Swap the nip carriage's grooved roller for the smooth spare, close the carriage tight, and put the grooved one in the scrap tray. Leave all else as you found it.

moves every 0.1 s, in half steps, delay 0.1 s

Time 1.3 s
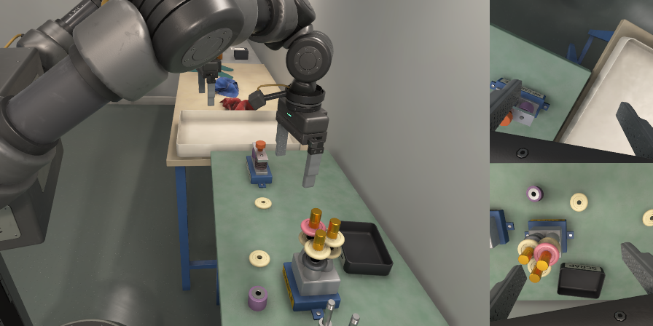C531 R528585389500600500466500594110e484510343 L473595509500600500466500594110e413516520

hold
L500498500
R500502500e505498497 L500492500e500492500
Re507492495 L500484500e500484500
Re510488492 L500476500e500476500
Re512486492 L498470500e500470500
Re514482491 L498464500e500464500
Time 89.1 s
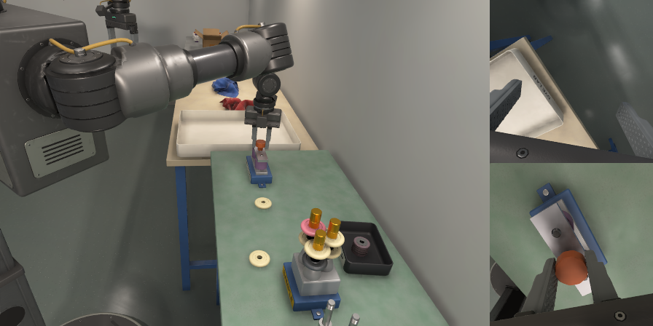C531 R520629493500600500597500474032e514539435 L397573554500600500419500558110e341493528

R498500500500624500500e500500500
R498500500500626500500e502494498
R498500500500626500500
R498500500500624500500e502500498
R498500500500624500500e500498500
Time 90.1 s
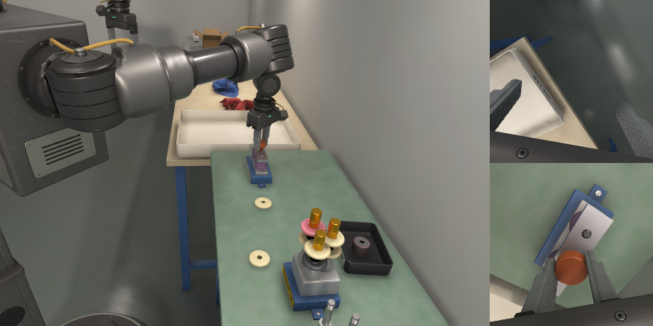C531 R520629493500600500430500429032e515540435 L397573554500600500419500558110e341493528

R500500500500626500500e500500500
R500500500500624500500e502502498
R500500500500626500500e502500498
R500500500500626500500e502502498
R500500500500620500511e500498500
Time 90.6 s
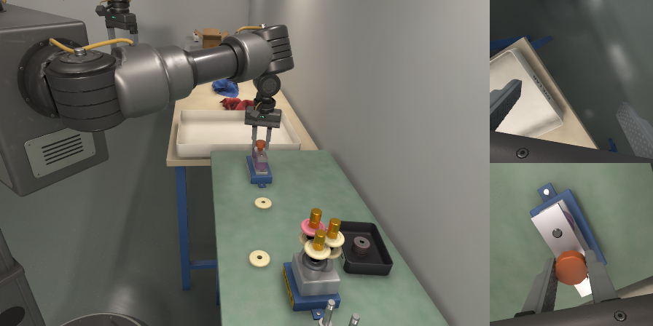C531 R520629493500600500403500524032e515540435 L397573554500600500419500558110e341493528

R500500500500582500500
R500500500500534500500
R500500500500466500500
R500500500500412500500
R498500500500384500500
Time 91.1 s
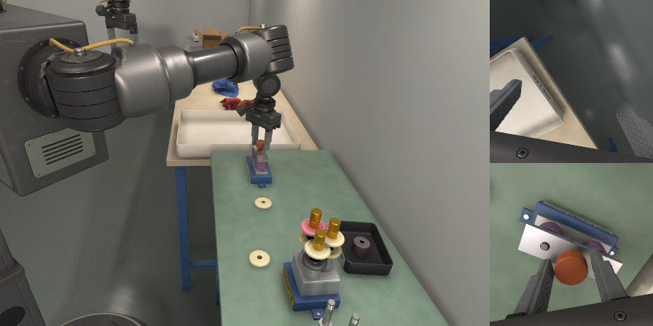C531 R520629493500600500426500567043e515540435 L397573554500600500419500558110e341493528

R500500500500378500500e493470505
R500498500500376500500
R500498498500376500500
R500500500500374500500e495488503
R500500500500376500500e500500500
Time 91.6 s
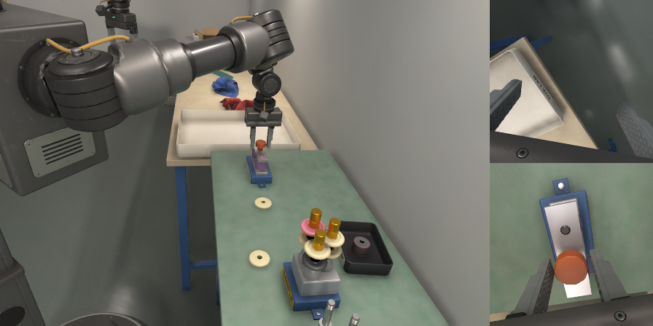C531 R520629493500600500404500473043e513533436 L397573554500600500419500558110e341493528

R500500500500376500500e502506498
R500500498500376500500
R500500498500376500500e500498500
R500498500500376500500e500500500
R500500500500374500500e502506498
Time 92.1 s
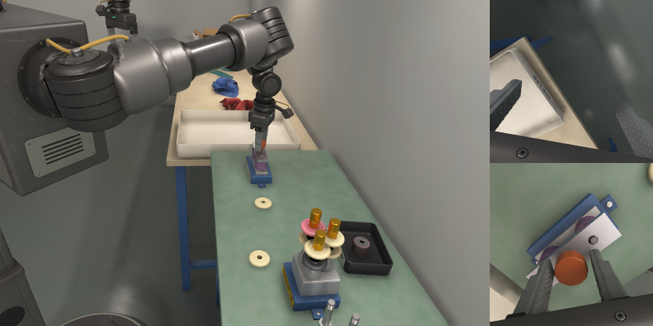C531 R520629492500600500474500403043e513533437 L397573554500600500419500558110e341493528

R500500500500374500500e503500496
R500500500500374500500
R500500500500374500500e500494498
R498500500500376500500e503500496
R500500500500376500500e505504495
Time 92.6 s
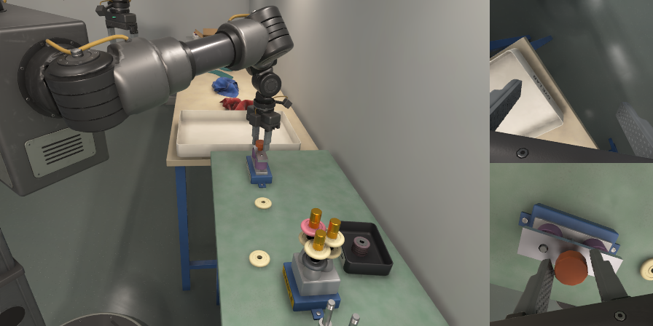C531 R520629493500600500571500430043e512532437 L397573554500600500419500558110e341493528

R500498500500376500500e503498496
R500498500500378500500e503498496
R500500500500376500500e502504498
R500500500500376500500
R500500500500376500500e500500500
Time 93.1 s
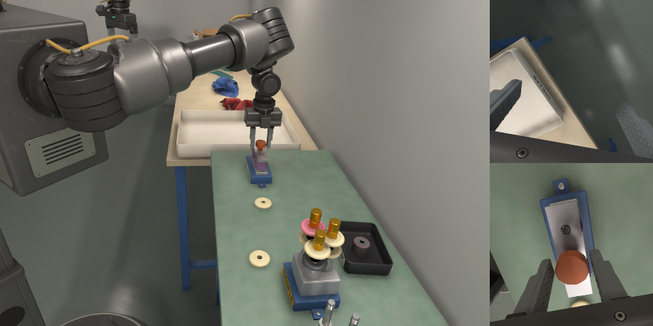C531 R520629493500600500597500526043e513533436 L397573554500600500419500558110e341493528

R500500500500376500500e500502500
R500500500500376500500
R500500498500382500460
R500498500500418500460
R500498500500460500462
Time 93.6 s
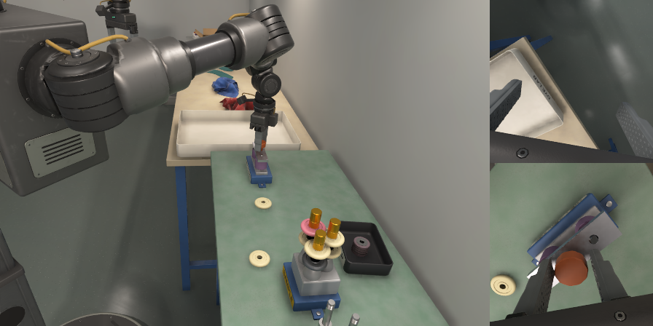C531 R520629493500600500527500596039e512531437 L397573554500600500419500558110e341493528

R500498500500488500500
hold
hold
hold
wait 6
R500498500500546500500
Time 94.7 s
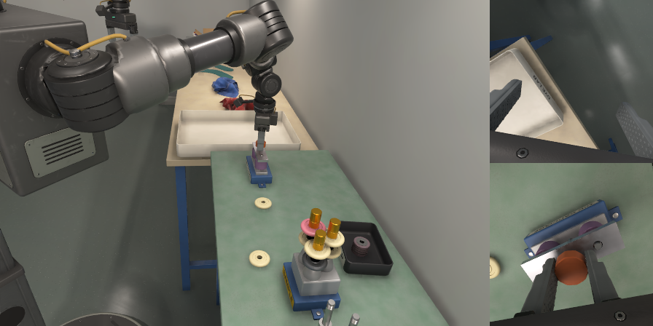C531 R520629493500600500510500600032e512530437 L397573554500600500419500558110e341493528

R500498500500592500500
R500498500500622500500
R500498500500626500500
R500498500500626500500
R500498500500624500500
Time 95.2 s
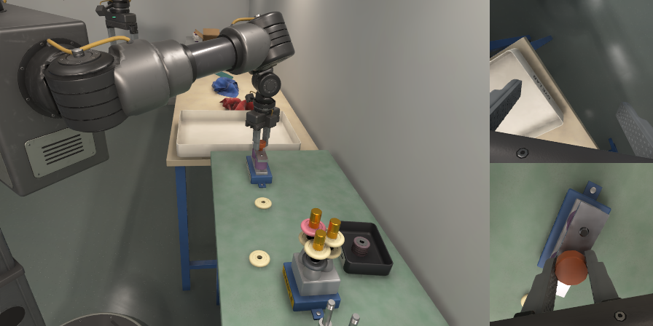C531 R520629493500600500578500562032e513535436 L397573554500600500419500558110e341493528

R500498500500624500500
R500498500500624500500e505512497
R500498500500624500500e504506499
R500498500500626500500e502498498
R500498500500626500500e502496498
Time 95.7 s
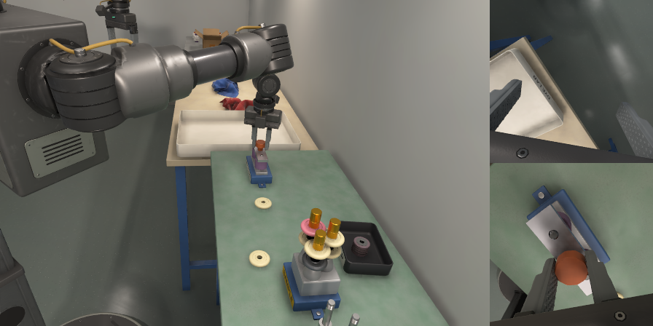C531 R520629493500600500593500465032e514540435 L397573554500600500419500558110e341493528

R500498500500626500500e502496498
R500498500500626500500
R500498500500624500500e504502499
R500498500500624500500e502494498
R500498500500624500500
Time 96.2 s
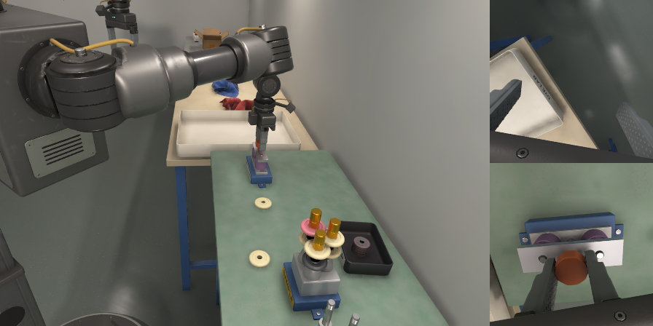C531 R520629493500600500516500401032e515540435 L397573554500600500419500558110e341493528

R500498500500624500500e502498498
R500498500500626500500e500496500
R500498500500626498500e498494502
R500498500500626498500e502496498
R500498500500624500500
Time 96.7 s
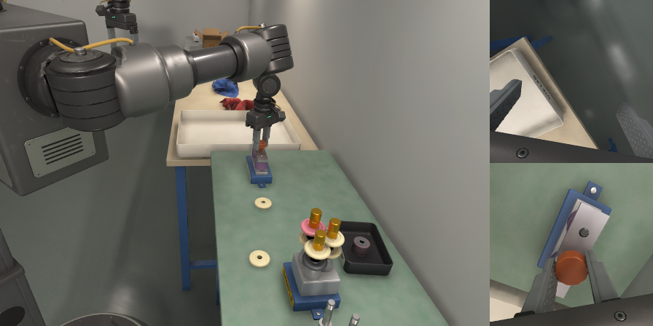C531 R520629493500600500423500437032e514540435 L397573554500600500419500558110e341493528

R500498498500624500500e500500498
R500498498500626500500e498496500
R500498498500624500500e502494498
R500498500500626500500e502500498
R500498500500618500511
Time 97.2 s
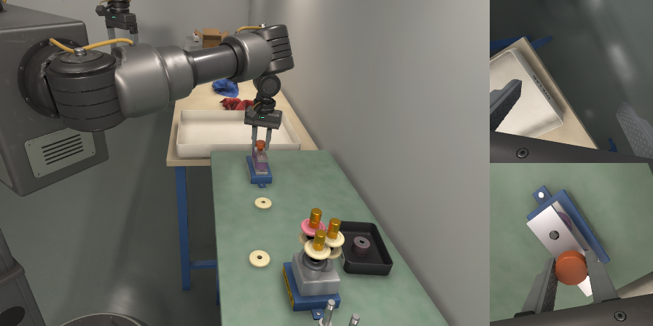C531 R520629493500600500406500535032e515540435 L397573554500600500419500558110e341493528

R500498500500582500500
R500498500500534500500
R498500498500466500500
R498500498500414500500e495478503
R498500500500382500500
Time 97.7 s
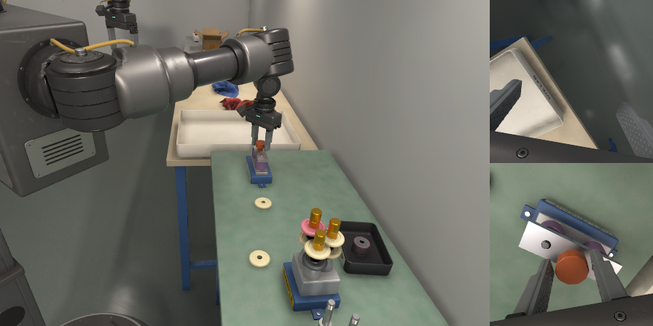C531 R520629493500600500421500561043e515541435 L397573554500600500419500558110e341493528

R500498500500374500500
R500500500500376500500
R500498500500376500500
R500500500500376500500
R500500500500376500500e495488503
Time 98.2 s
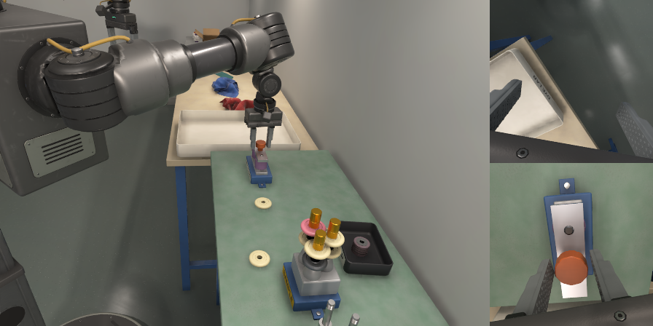C531 R520629492500600500407500463043e513535436 L397573554500600500419500558110e341493528

R500500500500376500500e498496502
R498500498500374500500e500500500
R500500498500376500500e503498496
R500500500500376500500e503498496
R500500500500376500500
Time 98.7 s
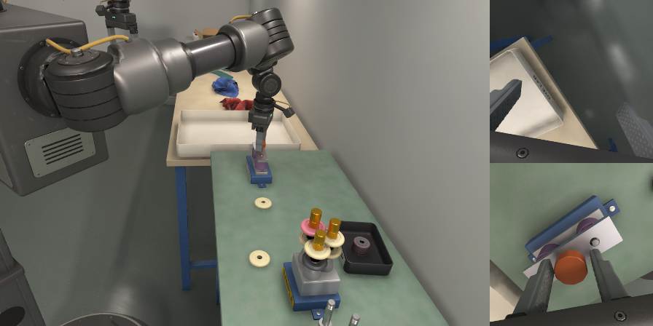C531 R520629492500600500485500401043e513533436 L397573554500600500419500558110e341493528

R500498500500374500500e500500500
R500498500500374500500e502504498
R502500500500374500500
R500500500500374500500e500500500
R500500500502376500500e503500496
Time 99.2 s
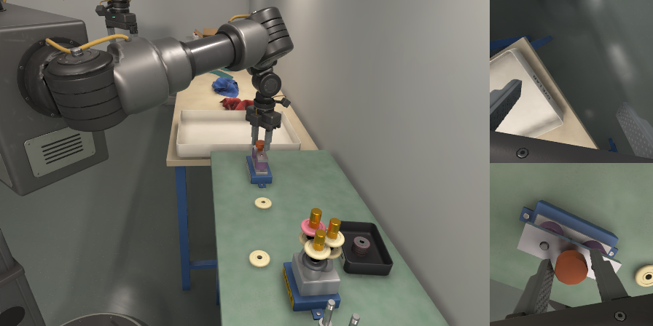C531 R520629493500600499578500438043e512533437 L397573554500600500419500558110e341493528

R500500500502376500500e505504495
R500500498500374500500e500500500
R500498500500376500500e500500500
R500500500500376500500e500500500
R500498500500376500500e500498500
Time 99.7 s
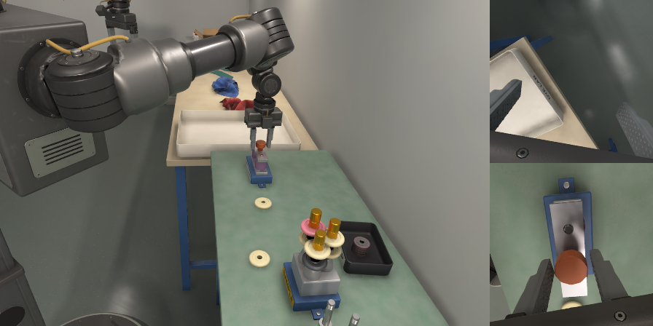C531 R520629493500600500593500536043e513533436 L397573554500600500419500558110e341493528

R500500500500376500500e498494502
R498500500500376500500
R500500500500382500460
R500498500500418500460
R500500500500458500461
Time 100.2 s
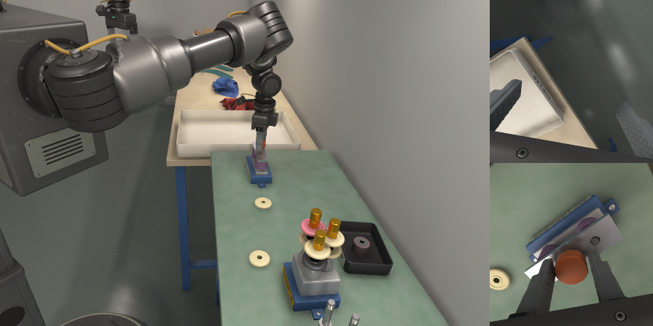C531 R520629493500600500520500598034e512531437 L397573554500600500419500558110e341493528

hold
hold
hold
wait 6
R498500500500546500500
R498500500500592500500
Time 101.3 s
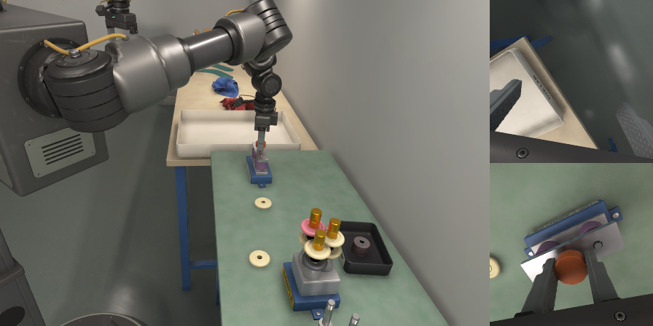C531 R520629493500600500509500600032e511530437 L397573554500600500419500558110e341493528

R498500500500622500500
R498500500500624500500
R498500500500626500500
R500500500500624500500
R500500500500624500500
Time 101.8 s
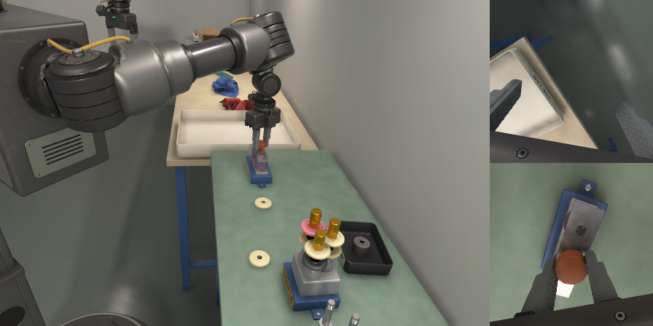C531 R520629493500600500584500554032e513535436 L397573554500600500419500558110e341493528

R500500500500624500500
R500500500500626500500e502514498
R500500500500626500500e502502498
R500500500500626500500e500496500
R500500500500626500500e502500498
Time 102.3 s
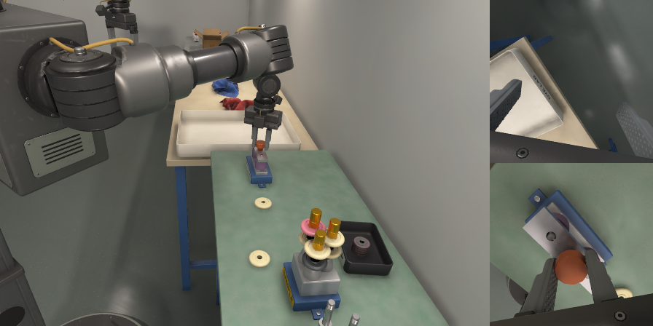C531 R520629492500600500589500455032e514540435 L397573554500600500419500558110e341493528

R500500500500624500500e502500498
R500500500500624500500e502504498
R500500500500624500500e502502498
R500500500500624500500e502498498
R500500500500626500500e502498498
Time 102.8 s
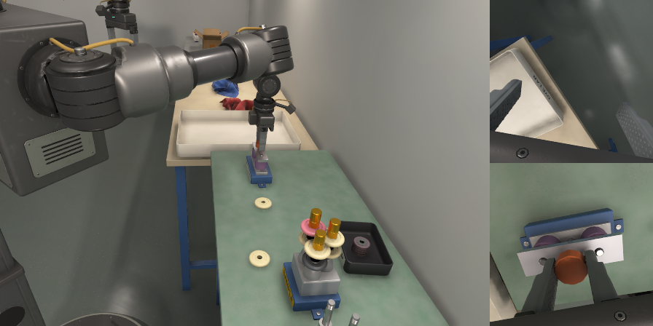C531 R520629493500600500506500400032e515540435 L397573554500600500419500558110e341493528

R500500498500624500500e500502498
R500500498500626500500e500498502
R500500498500624500500e498498502 Le500498502
R500500498498624500500e500500502
R500500498498624500500e500504502
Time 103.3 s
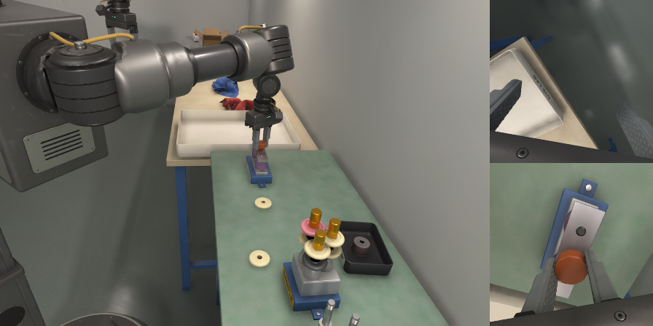C531 R520629493500600500416500445032e515540435 L397573554500600500419500558110e341492529

R500500498500626500500e500502498
R500500498500626500500e500496500
R500500498500626500500e496500501
R500500498500616500511e500500500
R500500498500582500500
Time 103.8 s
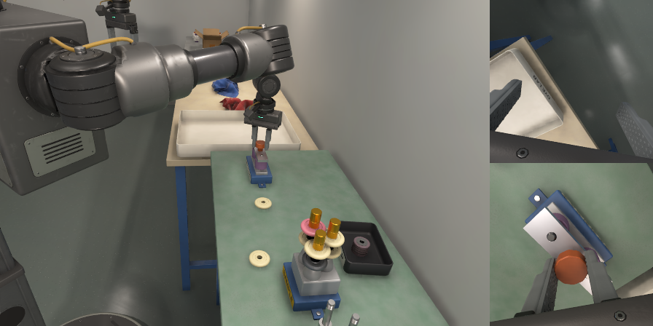C531 R520629493500600500411500545032e515540435 L397573554500600500419500558110e341493528

R500500498500534500500
R498500500500466500500
R498500500500412500500
R498500502500382500500
R500500500500376500500e491468506
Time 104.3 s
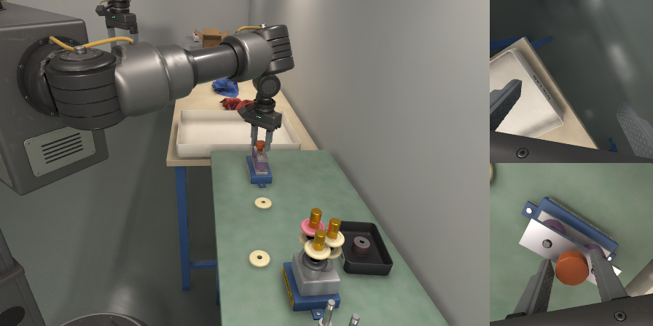C531 R520630492500600500415500553043e515539435 L397573554500600500419500558110e341493528

R500500500500376500500
R500498498500376500500
R500498500500376500500e498490502
R500500498500374500500e497500504
R500500500500374500500e502506498
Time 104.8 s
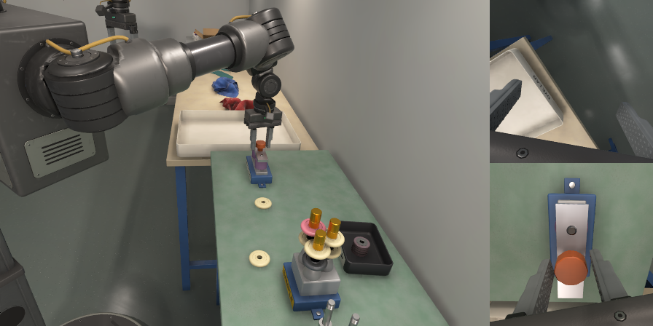C531 R520629493500600500411500454043e513533436 L396573554500600500419500558110e341493528

R500500498500376500500
R500500500500376500500e498496502
R500498500500376500500e500500500
R500498500500374500500e502504498
R500500500500376500500
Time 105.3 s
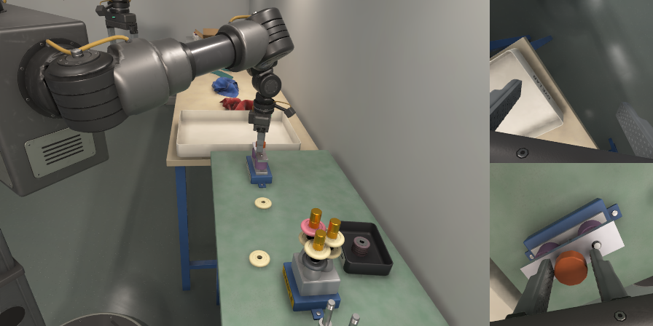C531 R520630493500600500495500400043e513533437 L397573554500600500419500558110e341493528

R500502498500374500500e500500500
R500500500500376500500e503500496
R500498500500376500500e505504495
R500498500500376500500e500500500
R500500500500374500500e500500500
